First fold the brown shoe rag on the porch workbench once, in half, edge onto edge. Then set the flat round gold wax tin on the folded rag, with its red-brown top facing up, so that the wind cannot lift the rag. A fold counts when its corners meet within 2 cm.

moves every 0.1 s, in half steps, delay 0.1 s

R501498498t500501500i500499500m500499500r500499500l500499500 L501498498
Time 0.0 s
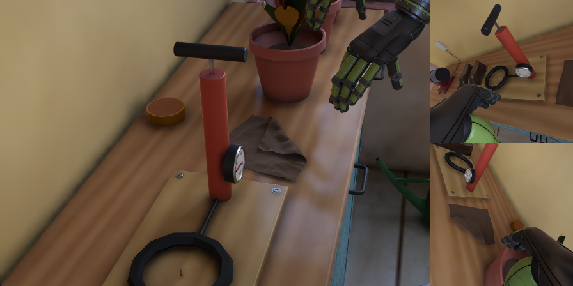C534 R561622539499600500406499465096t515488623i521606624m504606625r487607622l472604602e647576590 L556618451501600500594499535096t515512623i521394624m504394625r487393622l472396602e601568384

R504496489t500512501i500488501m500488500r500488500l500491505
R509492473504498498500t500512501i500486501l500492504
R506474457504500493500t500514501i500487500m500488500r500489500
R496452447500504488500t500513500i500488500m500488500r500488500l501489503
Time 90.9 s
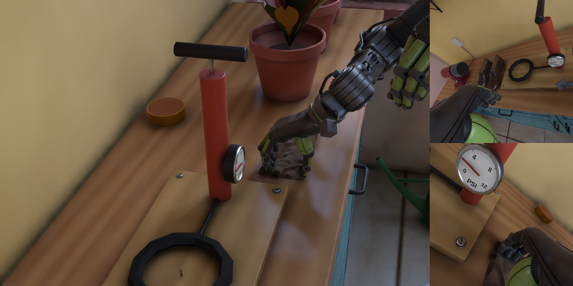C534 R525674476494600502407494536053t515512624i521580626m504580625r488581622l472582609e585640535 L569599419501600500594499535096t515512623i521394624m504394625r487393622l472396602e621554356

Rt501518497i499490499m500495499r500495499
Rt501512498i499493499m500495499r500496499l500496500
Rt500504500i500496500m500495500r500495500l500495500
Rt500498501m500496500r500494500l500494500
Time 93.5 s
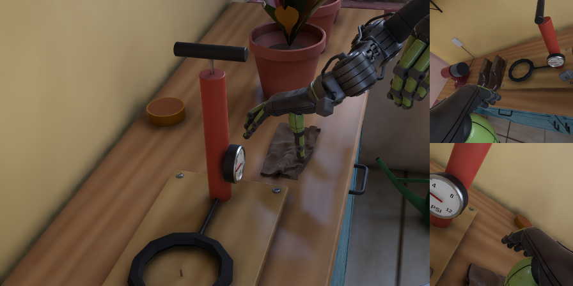C534 R519662483475597505414476545096t515489623i521606624m504606625r488606622l473597606e583638538 L569599419501600500594499535096t515512623i521394624m504394625r487393622l472396602e621554356

R465466521503522527500l499506497
R459462527501526523500l499505497
R452460535495528520500
R446458545492530514500e475480491
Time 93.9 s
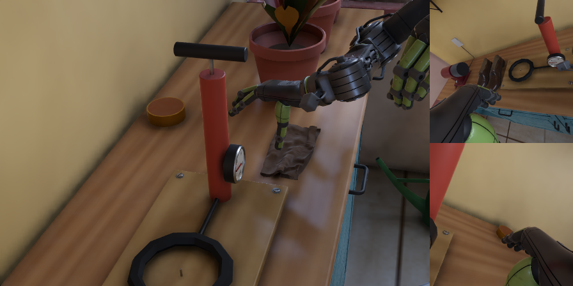C534 R510654488458590513430459559096t515488623i521606624m504606625r488606622l472603603e581637535 L569599419501600500594499535096t515512623i521394624m504394625r487393622l472396602e621554356

R443458555489530507500
R445460561485530498500
R448466563482528492500
R451472562481526489500
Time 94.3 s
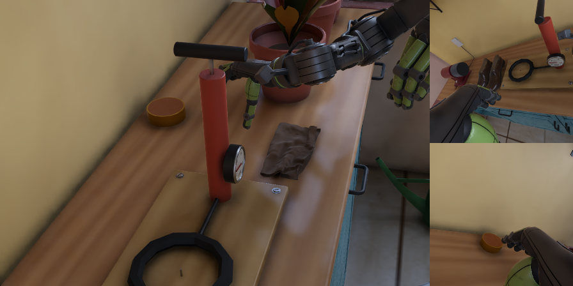C534 R497646500456589515448462576096t515488623i521606624m504606625r488606622l472602604e576633533 L568599419501600500594499535096t515512623i521394624m504394625r487393622l472396602e621554356

R453480563479522488500
R448490567476518486500e473466503
R443500571475514488500e475464507
R438514573476510493500e480470507
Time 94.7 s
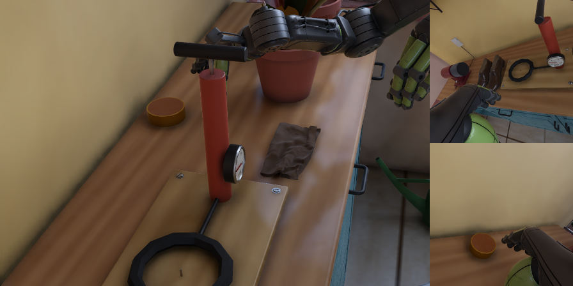C534 R484643516469595504460483590096t515488623i521606624m504606625r488606622l472602604e569624533 L569599419501600500594499535096t515512623i521394624m504394625r487393622l472396602e621554356

R436526572479504497500
R436538567485500503500
R438544561488498509500
R444550553493496512500
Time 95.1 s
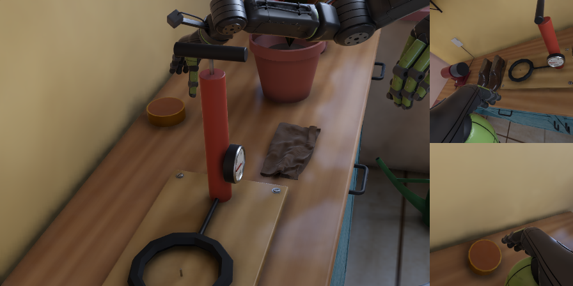C534 R470650531470595490463498593096t515488623i521606624m504606625r488606622l472602604e566620534 L568599420501600500594499535096t515512623i521394624m504394625r487393622l472396602e621554356

R452550544498494512500
R467540530501496510500
R481524517502498508500
R493510508
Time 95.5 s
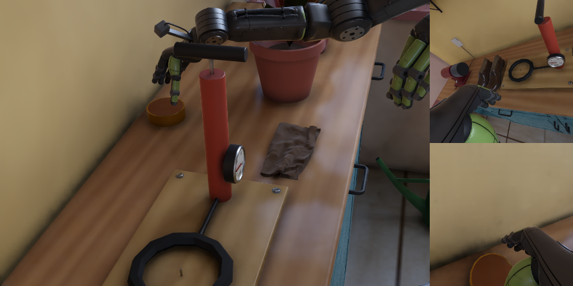C534 R460659539465593487460498592096t515488623i521606624m504606625r488606622l472602603e565617532 L568599420501600500594499535096t515512623i521394624m504394625r487393622l472396602e621554356

hold
hold
hold
hold
hold
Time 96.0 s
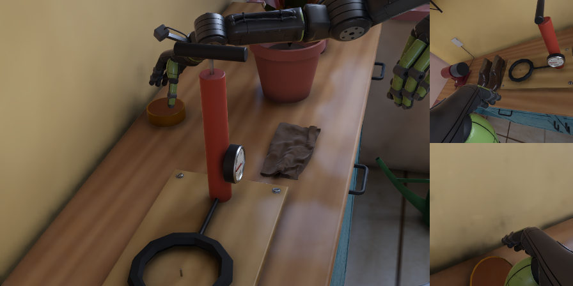C534 R459661540463592487460497592096t515488623i521606624m504606625r488606622l472602603e564617532 L568599419501600500594499535096t515512623i521394624m504394625r487393622l472396602e621554356

R504496498
hold
R504496498
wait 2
R505508499502498501500
R506520497
R505524499
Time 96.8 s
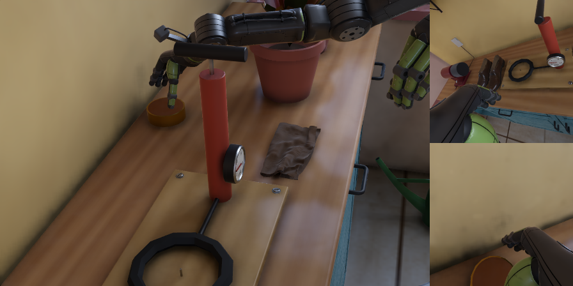C534 R459662540463592487459496591096t515488623i521606624m504606625r488606622l472603603e565618532 L568599419501600500594499535096t515512623i521394624m504394625r487393622l472396602e621554356

R505524499
R504524498
R504522498
R504518498
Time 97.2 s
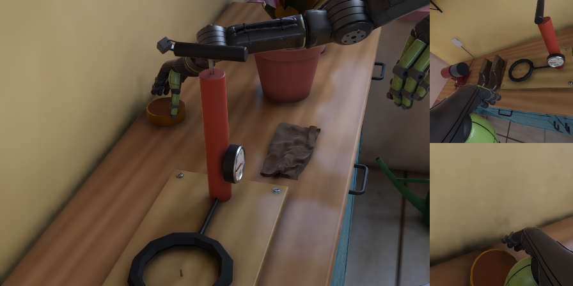C534 R460668540463592487459496591096t515488623i521606624m504606625r488606622l472603603e565619530 L568599420501600500594499535096t515512623i521394624m504394625r487393622l472396602e621554356

R504518500
R504510500
hold
hold
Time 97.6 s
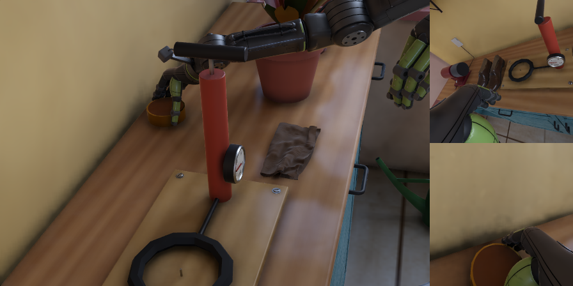C534 R460673540463592488459496591096t515488623i521606624m504606625r488606622l472603603e565619529 L568599419501600500594499535096t515512623i521394624m504394625r487393622l472396602e621554356

hold
Rt500510501i500495501m500495500r500496500l500496502
hold
Rt500508501i500493501m500495500r500496500l500495502
Rt500500501i500494500m500495500r500496500l500495502
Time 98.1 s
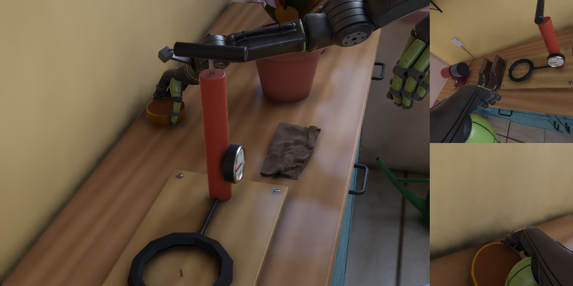C534 R460673540463592488459496591089t515496624i521600625m504601625r488602622l473596606e565619529 L568599419501600500594499535096t515512623i521394624m504394625r487393622l472396602e621554356

Ri500499500m500495500r500496500l500495502
Rt500499500i500501500m500495500r500496500l500494502
Rt500506501i500496501m500499500r500493500l499502499
Rt500519502i500489501m500497500l499505498
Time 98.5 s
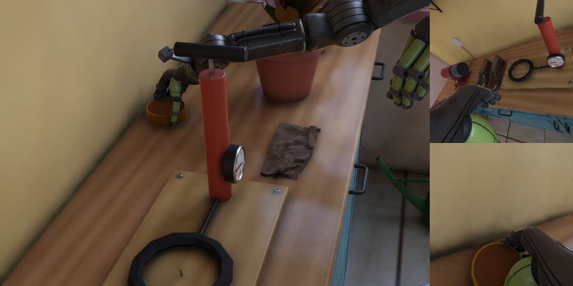C534 R460673540463592487459496591089t515494624i521599625m504598625r488597622l473587610e565619529 L568599420501600500594499535096t515512623i521394624m504394625r487393622l472396602e621554356

Rt501531501i500483501m500493500
Rt501534500i499482501m500491500
Rt501533500i499481501m500489500r500499500
Ri499480501
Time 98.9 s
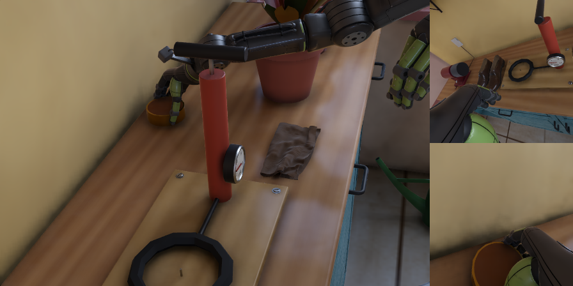C534 R460673540463592487459496591084t515498625i521597625m504598625r488593622l473590609e565619529 L568599420501600500594499535096t515512623i521394624m504394625r487393622l472396602e621554356

hold
Rr500496500
hold
R504486498
R504470498499500502500
R506454497
R509440492
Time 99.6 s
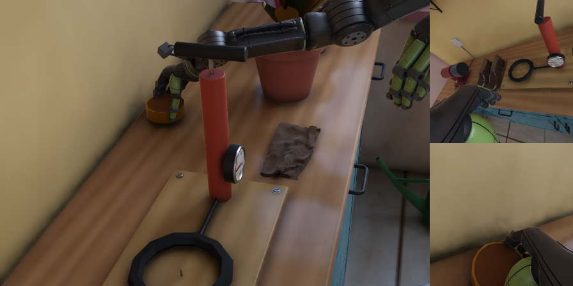C534 R460668539463592487459496591084t515498625i521597625m504598625r487592622l473590609e566620531 L568599419501600500594499535096t515512623i521394624m504394625r487393622l472396602e621554356

R520432477500496500500
R536430461500494500500e516512528
R552438449500494500500e523520529
R566452441500492500500e527528525
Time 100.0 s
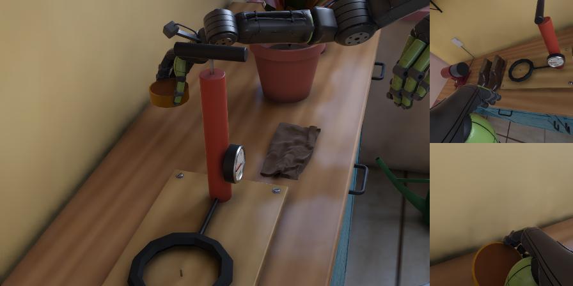C534 R465655533463592486457496590084t515498625i521597625m504598625r487592622l473590609e568622535 L568599419501600500594499535096t515512623i521394624m504394625r487393622l472396602e621554356

R576468440e530532520
R582476441500496500500
R585484445501496498500
R587488448501496498500
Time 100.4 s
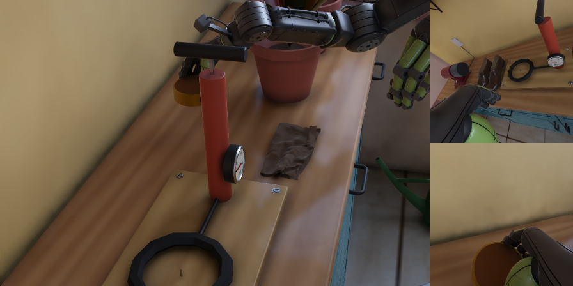C534 R481649520463592485453495588084t515498625i521597625m504598625r487592622l473590609e575628541 L569599419501600500594499535096t515512623i521394624m504394625r487393622l472396602e621554356

R590492452498496499500
R593496454498494499500
R592502456500492500500e534524513
R591508457500492500500t500532499r501496500e536522514
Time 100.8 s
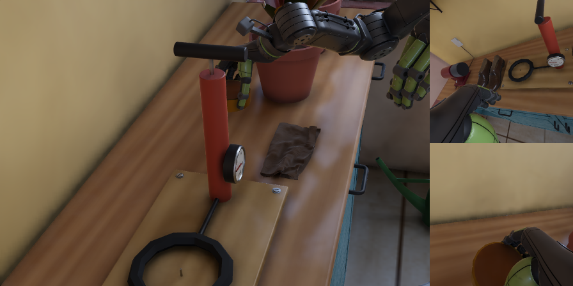C534 R501648510464592484450496587084t515498625i521597625m504598625r487592622l473590609e583635543 L568599419501600500594499535096t515512623i521394624m504394625r487393622l472396602e621554356

R590514459500490500500e540524511
R591520457500488500500e544526511
R586532462498488499500e545526510
R574544466498492499500e544524507
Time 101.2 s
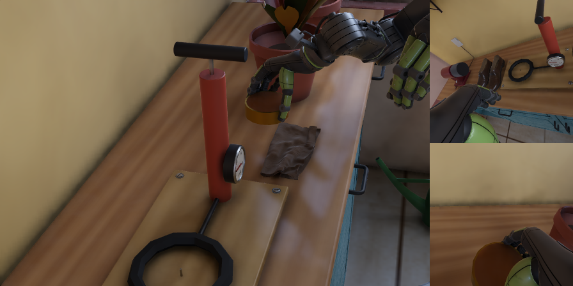C534 R520652501464591481443495582084t515498625i521596625m504598625r488591622l473591609e592640546 L568599419501600500594499535096t515512623i521394624m504394625r487393622l472396602e621554356

R556552474499494497500
R532554484
R513548494
R505536499
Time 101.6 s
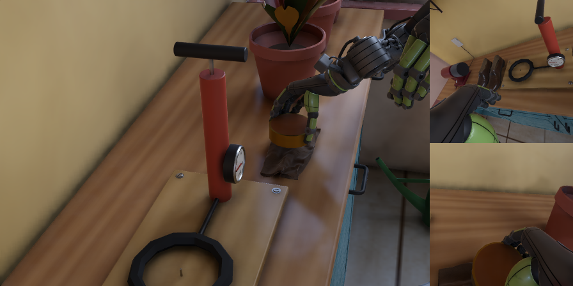C534 R530665496466592479440496580084t515498625i521596625m504598625r488591622l473591609e601645547 L569599419501600500594499535096t515512623i521394624m504394625r487393622l472396602e621554356

R504524500
R503516499
R503510499
hold
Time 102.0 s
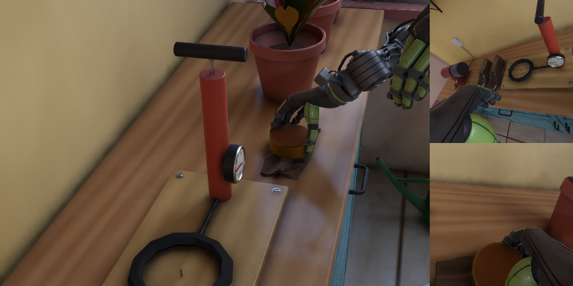C534 R530670496466592479440496580084t515498625i521596625m504598625r488591622l473591609e604646547 L568599419501600500594499535096t515512623i521394624m504394625r487393622l472396602e621554356

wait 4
R500496500
hold
hold
hold
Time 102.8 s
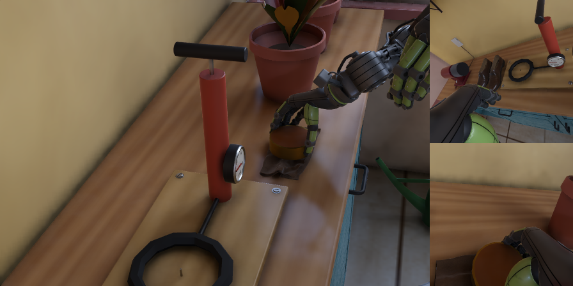C534 R530671496466592479440496580084t515498625i521596625m504598625r488591622l473591608e604646547 L568599419501600500594499535096t515512623i521394624m504394625r487393622l472396602e621554356

R503498499
R503500499
R503504499
R502504501
R502504501
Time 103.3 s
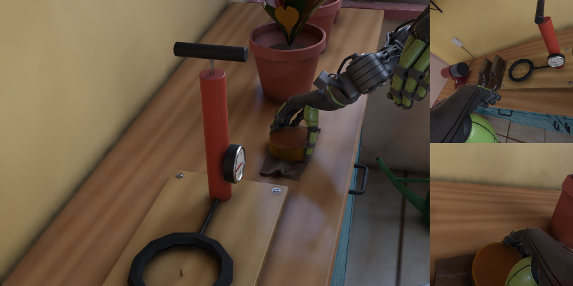C534 R530672496466592479440496580084t515498625i521596625m504598625r488591622l473592608e605646547 L569599419501600500594499535096t515512623i521394624m504394625r487393622l472396602e621554356

R503502499
R503504499
R503496499
hold
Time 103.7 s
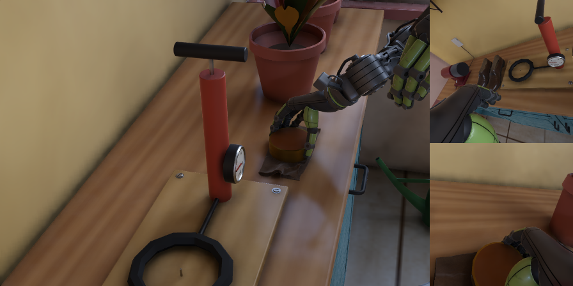C534 R530672496466592479440496580084t515498625i521596625m504598625r488591622l473592608e605647547 L569599419501600500594499535096t515512623i521394624m504394625r487393622l472396602e621554356

hold
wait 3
R502498501t501516501i500490501m500495500r500498500l500501500
Rt499500500i500499500m500499500r500499500l500499500
Rt500498500i500502500m500502500r500502500l500502499
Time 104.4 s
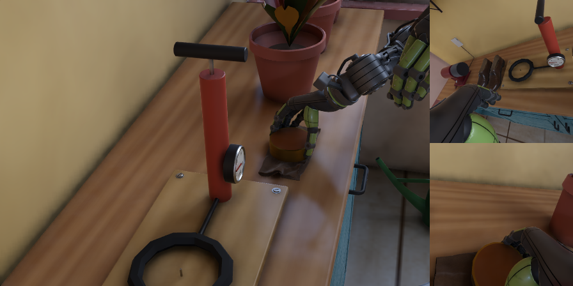C534 R530672496466592479440496580085t515497625i521596625m504598625r488591622l472592608e605647547 L569599419501600500594499535096t515512623i521394624m504394625r487393622l472396602e621554356

R503498499t500497500i500504500m500505500r500505500l500504498
Rt500494499i500507500m500509500r500516500l500510495
Rt500493499m500507500r500514500l500509496
Ri500504499
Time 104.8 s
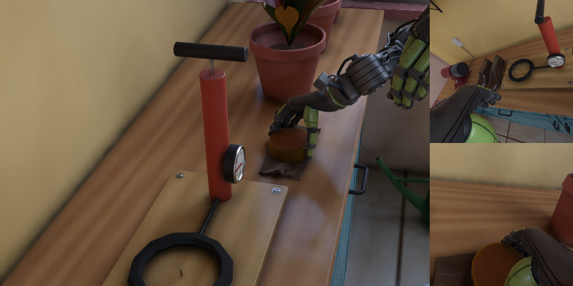C534 R530672496466592479440496580095t515492624i521602625m504603625r488599622l473597606e605647547 L569599419501600500594499535096t515512623i521394624m504394625r487393622l472396602e621554356

Rt500498500l500503499
Rl500502499
hold
hold
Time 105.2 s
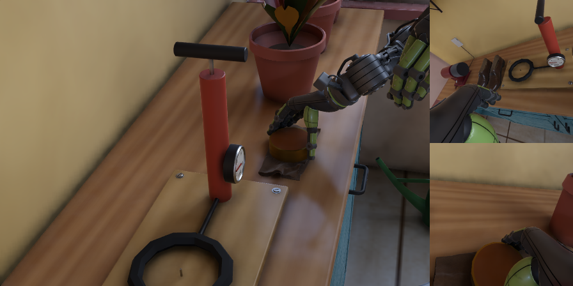C534 R530672496466592479440496580096t515487623i521605624m504607625r488607622l472603603e605647547 L569599419501600500594499535096t515512623i521394624m504394625r487393622l472396602e621554356

hold
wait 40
R503480499
R503462499
R501448498
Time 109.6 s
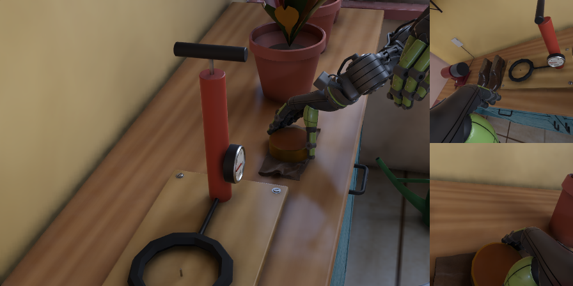C534 R530671496466592479440496580096t515488623i521605624m504607625r488607622l472605602e605647547 L569599419501600500594499535096t515512623i521394624m504394625r487393622l472396602e621554356

R501440498
R501438498503496502500
R503442495509490505500e470484504
R504444493514484508500
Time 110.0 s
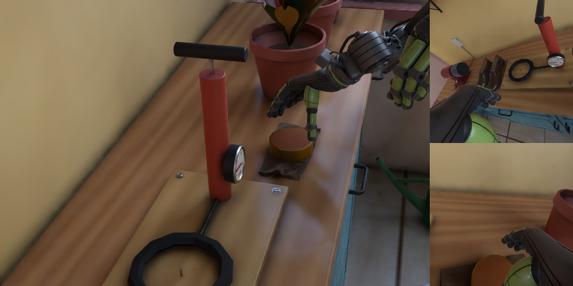C534 R530659496466592479439495579096t515488623i521605624m504607625r488607622l472605602e600645546 L569599419501600500594499535096t515512623i521394624m504394625r487393622l472396602e621554356

R506444494517480510500
R507448492517478510500
R505454491516480509500
R504466493512486507500
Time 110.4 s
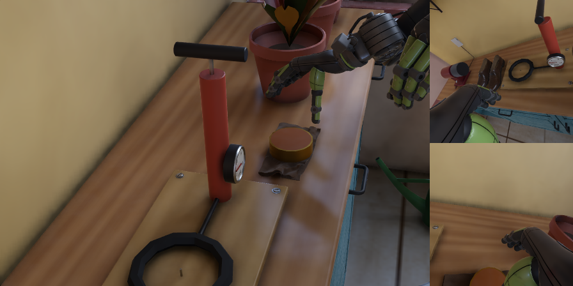C534 R531647495462592485430482569096t515488623i521605624m504607625r488607622l472605602e594641548 L569599419501600500594499535096t515512623i521394624m504394625r487393622l472396602e621554356

R505480496507492504500
R504490498503496502500
hold
hold
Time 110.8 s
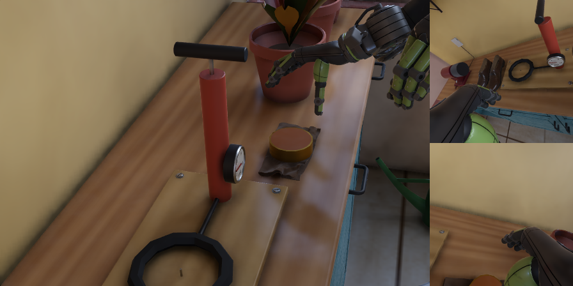C534 R531642494460591488425475562096t515488623i521605624m504607625r488607622l472605602e592639549 L569599419501600500594499535096t515512623i521394624m504394625r487393622l472396602e621554356

R502498501
hold
hold
hold
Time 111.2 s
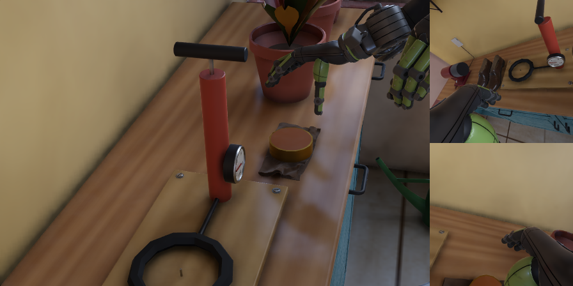C534 R531642494460591489425475562096t515488623i521605624m504607625r488607622l472605602e592639549 L569599419501600500594499535096t515512623i521394624m504394625r487393622l472396602e621554356

hold
hold
hold
hold
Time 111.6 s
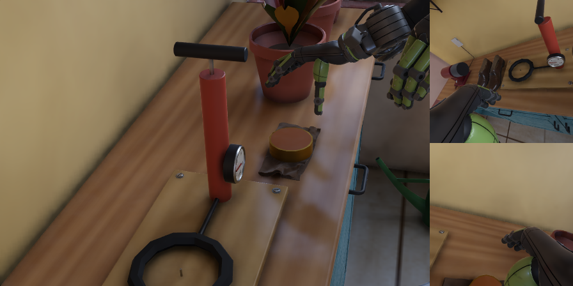C534 R531642494460591488425475562096t515488623i521605624m504607625r488607622l472605602e592639549 L569599419501600500594499535096t515512623i521394624m504394625r487393622l472396602e621554356

done
